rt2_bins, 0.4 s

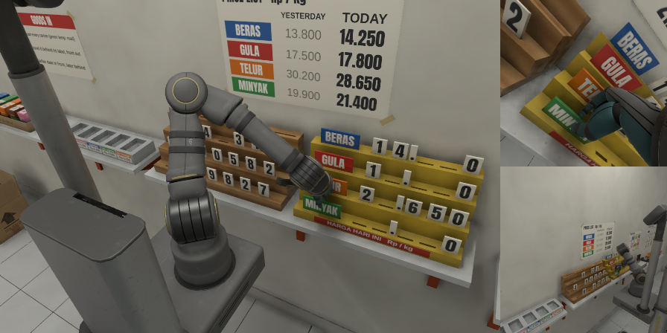R 369 -176 924, 7 1 -100, 99 -7 7, 6, tips 12 26 104, 13 53 106, 6 36 61. Base. Camera -345 -439 1585, 68 46 -57, 51 -86 -9

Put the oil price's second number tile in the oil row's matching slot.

0 120 132 158 128 128 128 236 128 128 128 128 128 128 128 128 128 128 128 128
